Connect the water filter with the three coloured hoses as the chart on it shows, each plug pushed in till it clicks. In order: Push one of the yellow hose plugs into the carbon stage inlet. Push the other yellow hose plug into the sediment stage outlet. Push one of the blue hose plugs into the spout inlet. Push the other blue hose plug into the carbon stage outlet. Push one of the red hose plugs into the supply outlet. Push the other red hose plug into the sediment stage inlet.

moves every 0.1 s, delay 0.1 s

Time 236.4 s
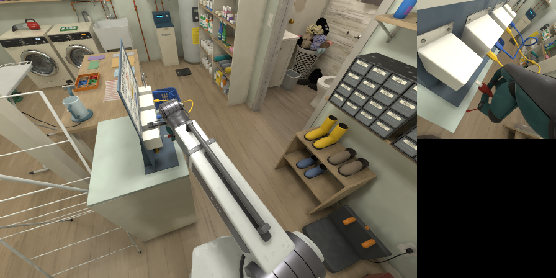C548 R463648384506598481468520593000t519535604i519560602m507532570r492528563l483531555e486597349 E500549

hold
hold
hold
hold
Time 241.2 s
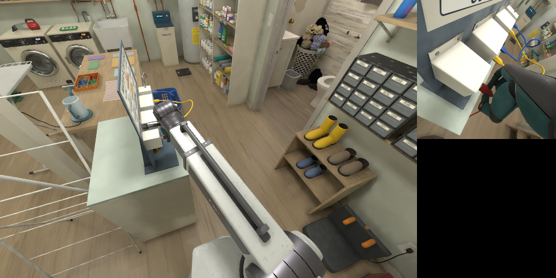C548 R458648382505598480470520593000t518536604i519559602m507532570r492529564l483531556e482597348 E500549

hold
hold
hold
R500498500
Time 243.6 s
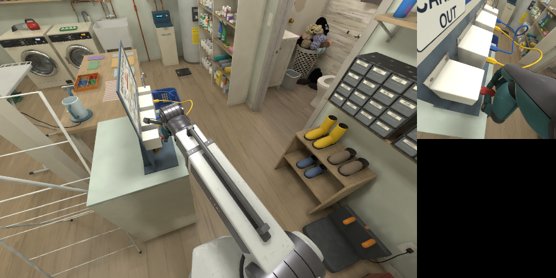C548 R453647380476595478490520598000t512537604i519560602m507532570r492529564l483531556e486599344 E500549

R491500496500500498500
R491499496500499498500
R492497496
R494496496
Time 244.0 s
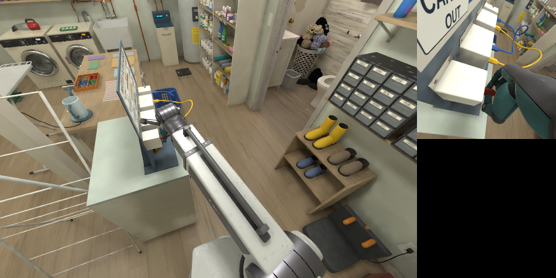C548 R452647380478595479492520598000t512538604i519560603m507532570r492529564l483531556e484598344 E500549

R494495496
hold
hold
Ri505480484
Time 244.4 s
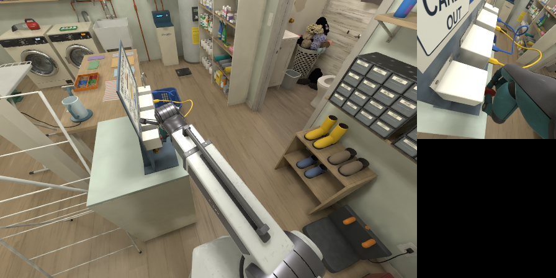C548 R452646379478595479492520598000t512538604i519561603m507532570r492529564l483531556e484598343 E500549

hold
hold
R495496496
R499496498500494501500
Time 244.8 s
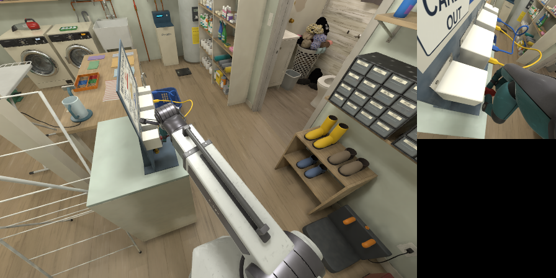C548 R452646379478595479492520598000t512538604i519561603m507532570r492529564l483531556e484598343 E500549

R503496499500490502500t507517487i504484489
R503496499500492502500t502507496i501494497r500500499
R502496499t499500500i500501500r500500499l499500500
Rt499499500r499500500l499500500
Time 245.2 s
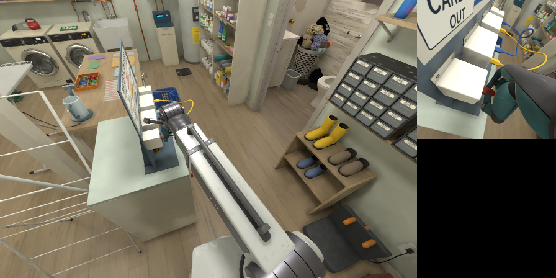C548 R454646380478595476482520596000t513537605i518562604m507532570r492529564l483531556e487598345 E500549

Rt499499499r499500500l501500500
Rt499499499i500499499r500500501l501500500
R503500501500499500500t499498500i500500499r501500500
R508502504500495501500t501493502i499502500m500501505r500500503l500500504
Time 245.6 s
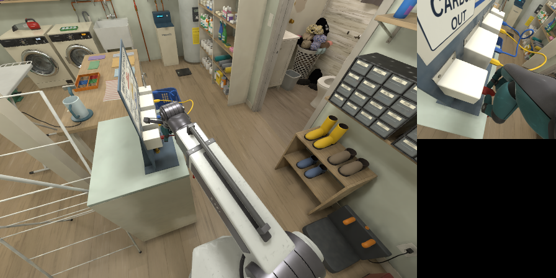C548 R454646380478595476482520596000t511536604i518565605m507532570r492529564l483531556e488598346 E500549

R513504507500491502500t503495501i500501500m500501508r500500504l500499505
R515504508499491503500t504494501i499504501m500502509r500499505l500499506
R513503508499492503500t504496499i500502500m500501504r500500505l500501506
R508502505i500501500m500501503l500501505
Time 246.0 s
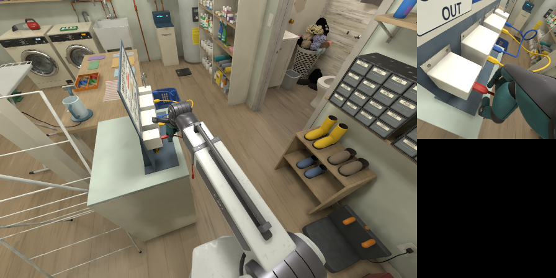C548 R458647382478594473471520593007t515529605i518568605m507533578r492528570l482530562e493599349 E500549

Rt502499499i500499500m499501503r499503506
Rr499502505l500501502
Rm500501503r499502504l500501502
R502497502t500498500i500502500m500501503l500501505
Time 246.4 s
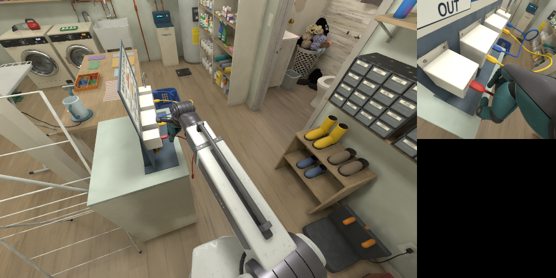C548 R459648383478594472468520593009t517528604i518568605m506534581r491531576l482532566e495600351 E500549

R508488506499501500500t500496500i500504500m500501503
R514478511497502501500m500501503r500500501l500501502
R520474513493506503500m500501503l500500501
R524477512489509504500l500500501
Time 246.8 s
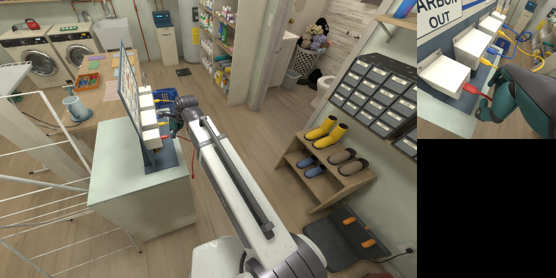C548 R463641385477593470470522593015t517524604i518572605m507536585r491531578l482532570e497596353 E500549

R523485510486511504500
R520494507486511505500
R517500505486511505500
R516504504485512504500
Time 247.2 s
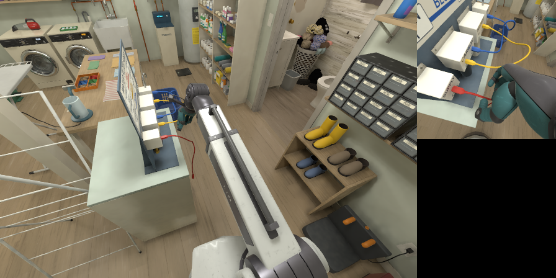C548 R471636388465584458483538591015t517524604i518572605m506536586r491531579l482532570e506590361 E500549

R515506504485512504500
R515507504486512504500
R514508504486511504500
R515509504486512504500
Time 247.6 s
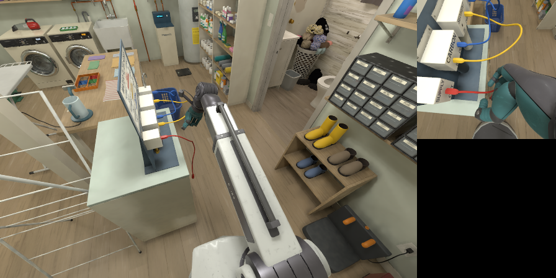C548 R476638389451571449496556583015t517524604i518572605m506536586r491531579l482532570e512593367 E500549

R514510504486512503500
R514511504485512503500
R514512504485512503500
R515513504486512503500
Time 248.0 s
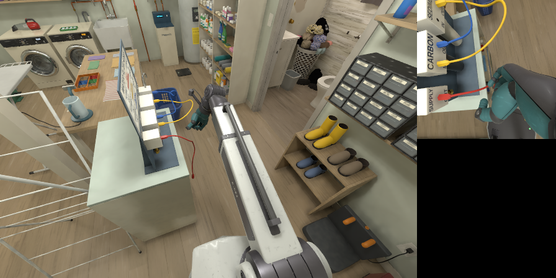C548 R481642390439557445506573569015t517524604i518572605m506536586r491531579l482532570e519598373 E500549

R516514504486512502500
R515514504486511502500
R515515505486511502500
R515515505485512502500
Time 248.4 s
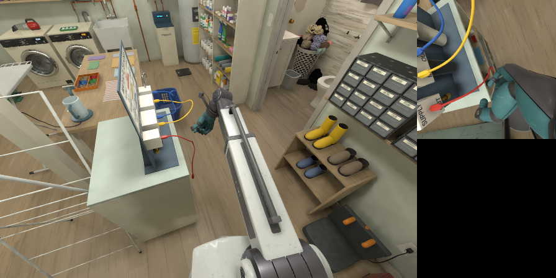C548 R487648392427543447513585550015t517524604i518572605m506536586r491531579l482532570e526604377 E500549

R515516505485512502500
R514518505486512502500
R513519505486512502500
R513519504486512502500
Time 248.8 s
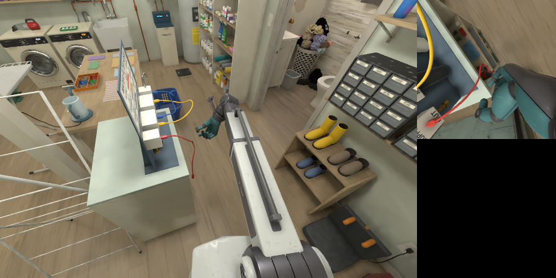C548 R492654394417530453518594528015t517524604i518572605m506536586r491531579l482532570e533613382 E500549

R512520503485511502500
R511521503485511502500
R509523503485512501500
R508523502486512501500
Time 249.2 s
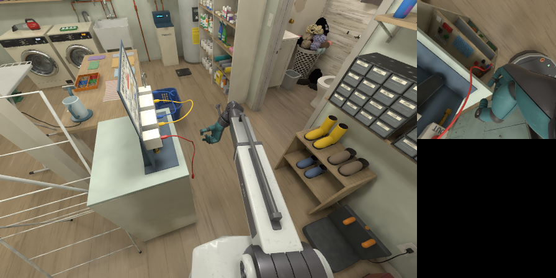C548 R496663395409517463517598504015t517524604i518572605m506536586r491531579l482532570e540623385 E500549

R507523501486511502500
R506523500485511502500
R505523500485511502500
R503521499487510502500
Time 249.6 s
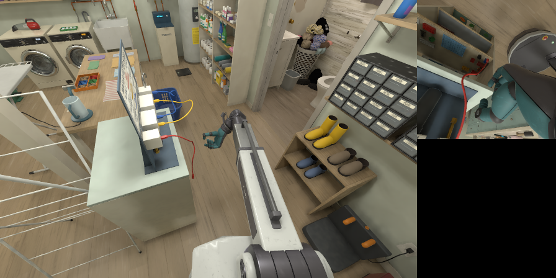C548 R498672396403508476513597480015t517524604i518572605m506536586r491531579l482532570e544635386 E500549

R502519499489508501500
R501516499490506501500
R501508500494504501500
R501503500
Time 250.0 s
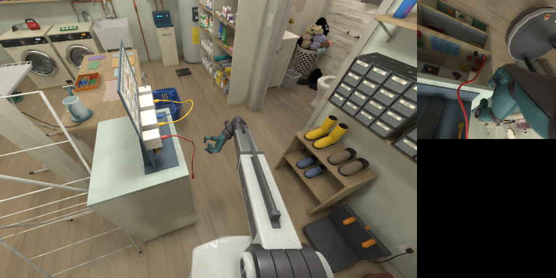C548 R498679395401503486508593463015t517524604i518572605m506536586r491531579l482532570e547644385 E500549

hold
hold
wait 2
R501506500496502500500
R501513499492505501500
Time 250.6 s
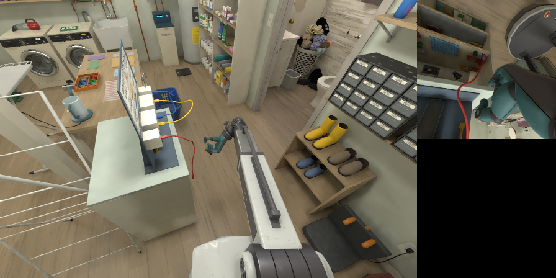C548 R498680395401503487508592463015t517524604i518572605m506536586r491531579l482532570e547645385 E500549

R500518498488508502500
R499522497486510502500
R499524496485510502500
R498524495485510502500
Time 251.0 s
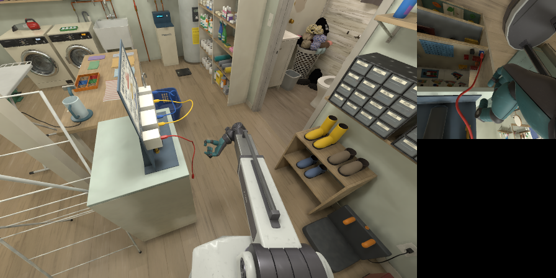C548 R498686395400500497501586448015t517524604i518572605m506536586r491531579l482532570e548654384 E500549

R498523495485510502500
R497523495485509502500
R497523495484509502500
R496524495484509502500
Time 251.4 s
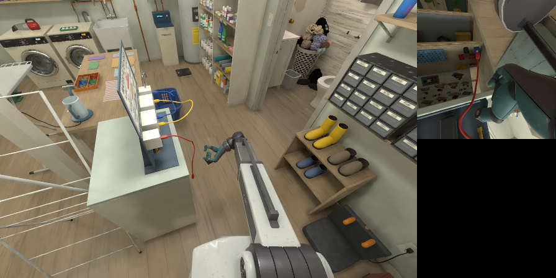C548 R497696393401497512490572431015t517524604i518572605m506536586r491531579l482532570e549666381 E500549

R496524494484509502500
R496523494484509502500
R496522494484509502500
R496523494484509502500
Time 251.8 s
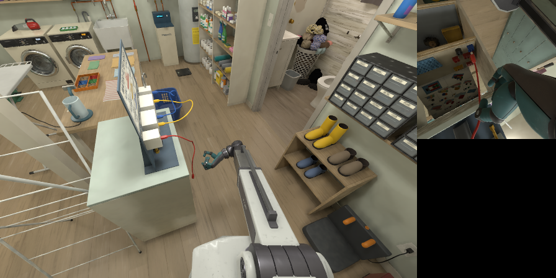C548 R495706391403499526478553419015t517524604i518572605m506536586r491531579l482532570e549677377 E500549

R495523494484509503500
R495522494484509503500
R495521494484508502500
R496522494484508502500
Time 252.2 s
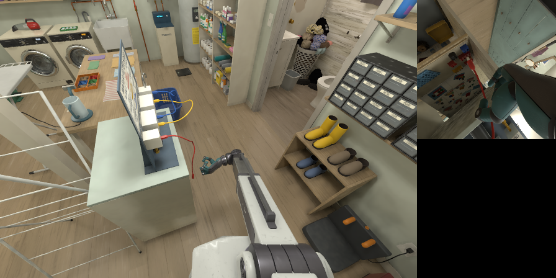C548 R493716389408503538464532412015t517524604i518572605m506536586r491531579l482532570e549689372 E500549

R496522494485509502500
R496520494485508502500
R496518495486507502500
R496516497488506502500
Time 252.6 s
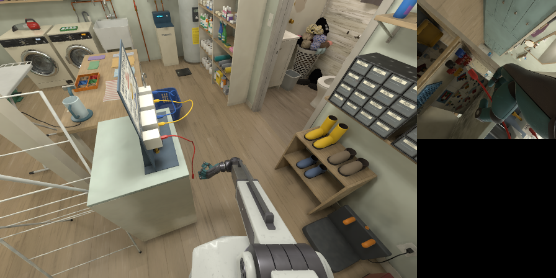C548 R491725386413510548453511412015t517524604i518572605m506536586r491531579l482532570e548698367 E500549

R497512497491505502500
R499509498493503501500
R500505499
R500502500499501500500
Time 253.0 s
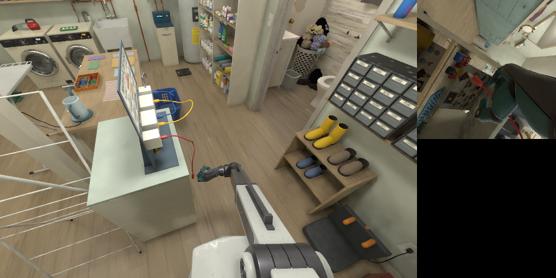C548 R489731385416515552447497416015t517524604i518572605m506536586r491531579l482532570e547705364 E500549

hold
hold
hold
hold
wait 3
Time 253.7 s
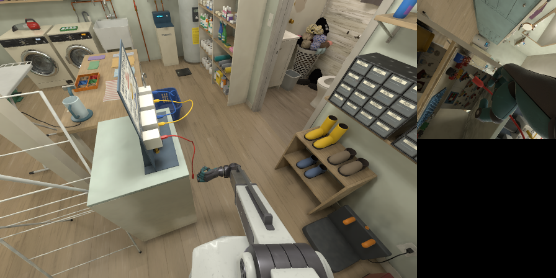C548 R489732385417516553446496416015t517524604i518572605m506536586r491531579l482532570e547705363 E500549

R494504497495499501500
R488509493491499501500
R485511493489499501500
R485511494490500501500
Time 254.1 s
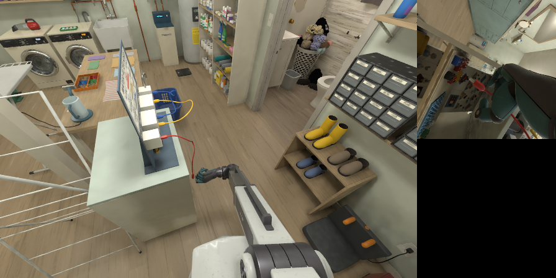C548 R486734383416520551447489416015t517524604i518572605m506536586r491531579l482532570e544707363 E500549

R484510498492500501500
R484508501494500501500
R487506504
R491503505
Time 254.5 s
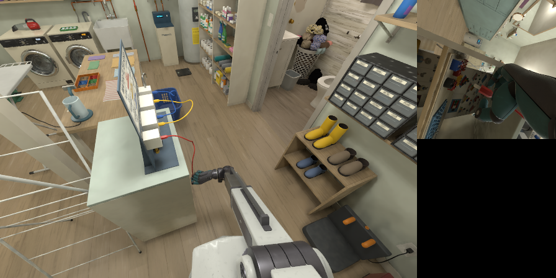C548 R479738382416524548447479418015t517524604i518572605m506536586r491531579l482532570e539711364 E500549

R496501504
hold
hold
Rt500503500i500497500
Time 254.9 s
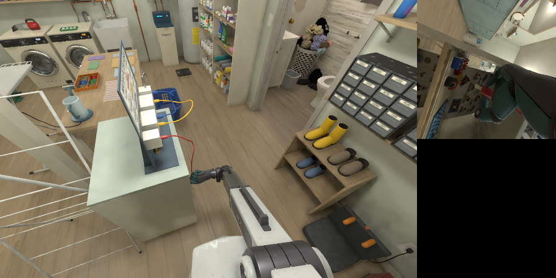C548 R477739383416524548447479418015t517524604i518572605m506536586r491531579l482532570e536712365 E500549

Rt500505500i500495500
hold
Ri500495500
Rt500502500i500495500
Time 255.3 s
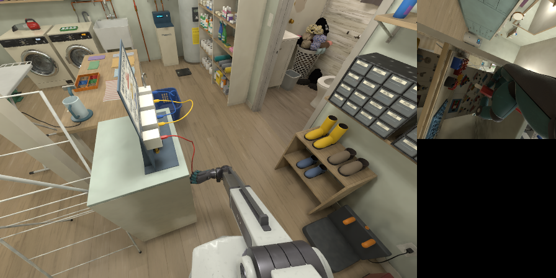C548 R477739383416524548447479418009t517528604i518567605m507536586r491531579l482532570e536712365 E500549

Ri501495499
Rt501502500i501495499
Rt501503500i501495499
Rt500504500i500495499
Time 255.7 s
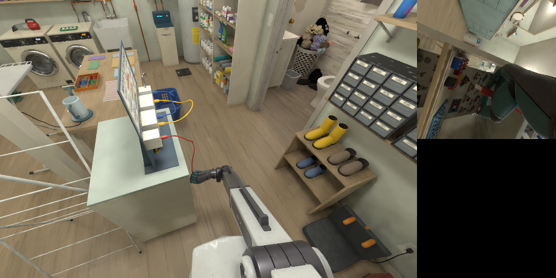C548 R477739383416524548447479418003t518531604i519561604m507536586r491531579l482532570e536712365 E500549

Rt500502500i500499500
Rt501508496i502492495m500500498r500499497l501500499
Rt502517489i504483487m500498496r500499496l501499497
Rt503523484i505478481m500498496r500499496l502499496
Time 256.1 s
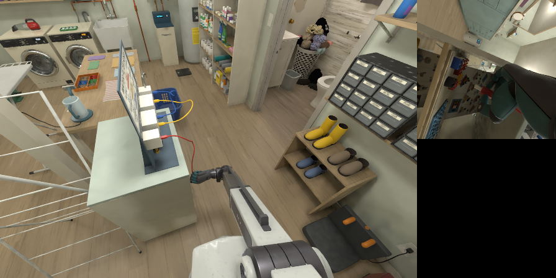C548 R477739383416524548447479418000t518533604i519559604m507536585r491531578l482532569e536712365 E500549

Rt503522486i505479483m500498496r500499496l502499496
Rt502524484i505478483m500498496r500499496l502500496
Rm500499496r500499496l501499496
Rt502524483m500499496r500499496l501499496
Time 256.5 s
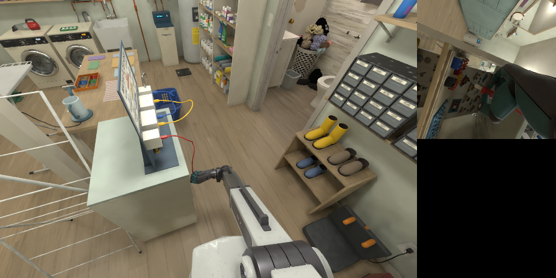C548 R477739383416524548447479418000t519535604i519558603m507533580r491530573l484531564e536712365 E500549

Rm500499496r500499496l500500497
Ri506477481m500499496r500499496l500500498
R504496502501499500500m500499496r500499496l500500498
R510487505502498500500m500499496r500499496l500501498
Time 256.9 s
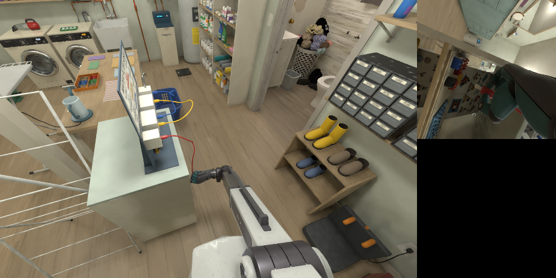C548 R477739383416524548447479418000t518535604i519559604m507532575r492528569l484530559e536712365 E500549

R515478508506496500500
R516471510511494500500m500500497r500500497l500501499
R513469509514492500500
R510470508516491499500
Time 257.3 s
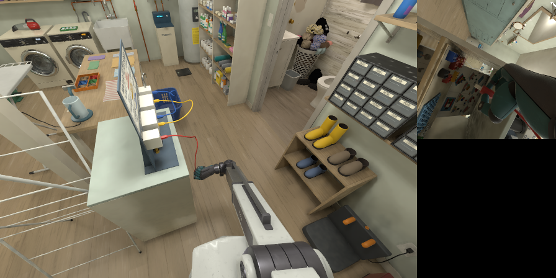C548 R483729386413519545453489412000t518535604i519559604m507532571r492528566l483531557e541705369 E500549

R507471507517490499500m500501499r500501498
R505472507517490500500
R503474506516490500500
R503475506516489500500
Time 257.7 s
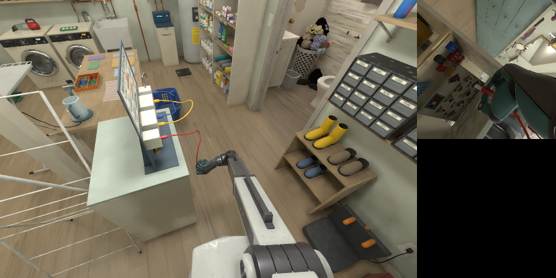C548 R485716388407510535466512407000t518535604i519559604m507532570r492529565l483531557e543692375 E500549

R503475505516489500500
R502475505516490501500
R502475505517490501500
R502475506517489501500
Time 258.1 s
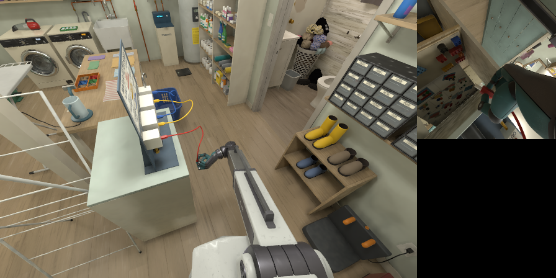C548 R486705390402502522480534408000t518535604i519559604m507533570r492529565l483531557e542681381 E500549

R502475506516489500500
R502474506516490500500
R502474505516490501500
R502474505516489501500
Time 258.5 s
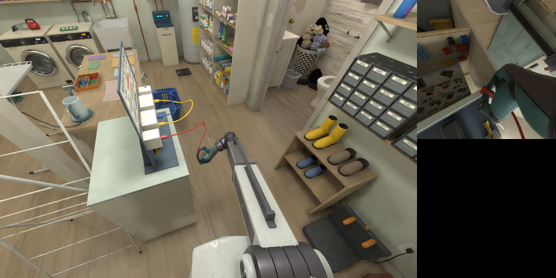C548 R487695391400499506494556417000t518535605i519559604m507533570r492529565l483531557e540669386 E500549

R501473506516489500500
R501472507516489500500
R501472507516490501500
R501472507516490501500
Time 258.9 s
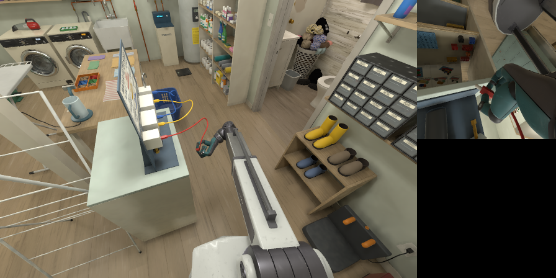C548 R487683393401499490506574433000t518535604i519559604m507533570r492529565l483531557e538655390 E500549

R501472507516489501500
R501472507516489500500
R500472507516489500500
R500471506516489500500
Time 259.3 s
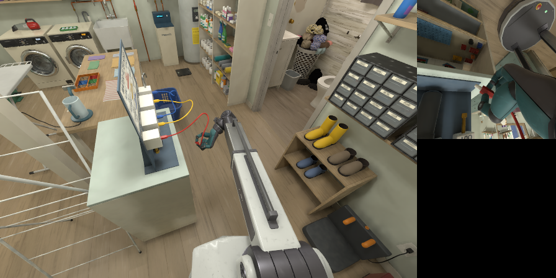C548 R487671395403503474515587454000t518535604i519559604m507533570r492529565l483531557e536641394 E500549

R500471507516489501500
R499472507516490501500
R498472507516489500500
R497472507516489500500t502523481i505477482r500500498
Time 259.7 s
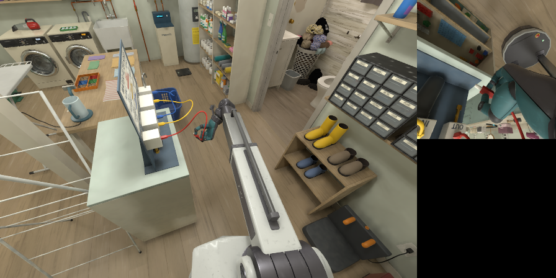C548 R487660398409510461520596479000t518535604i519559604m507533570r492529565l483531557e533627396 E500549

R497473507516489500500
R497474507515489500500
R496474507515488500500
R494475507515488500500
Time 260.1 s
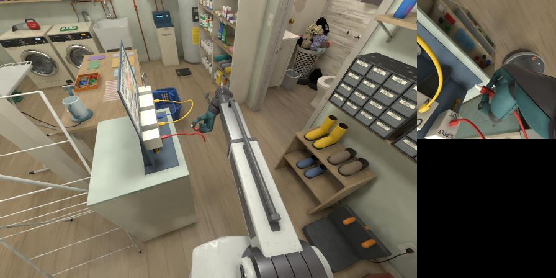C548 R486649400417521449522597505000t518536604i519559604m507533570r492529564l483531556e528613397 E500549

R493477507515488500500
R494478508515489500500
R493479510516488500500
R492480510516488500500
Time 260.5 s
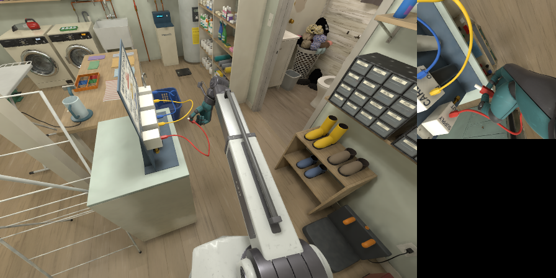C548 R483640403426534441519593530000t518536604i519559604m507533570r492529564l483531556e523601397 E500549

R491482511515488499500
R491484512515488499500
R489485514515488499500
R488487515515488499500
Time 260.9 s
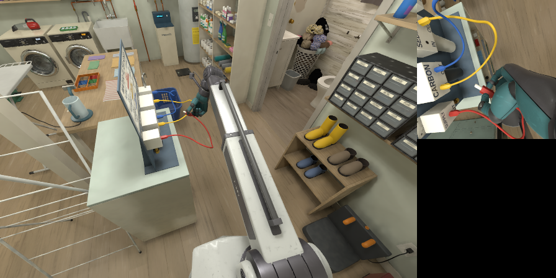C548 R479633408438549438512584554000t518536604i519559605m507533570r492529564l483531556e517591398 E500549

R488490516515488499500
R488491518515488498500
R487493520515489498500
R487496522515489498500
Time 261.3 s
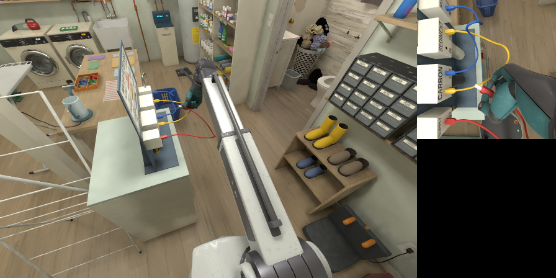C548 R474629415451564440503570572000t518536604i519559605m507533570r492529564l483531556e509585400 E500549

R486498523516488498500
R485499524516488497500
R484501525515489496500
R483504526515489496500
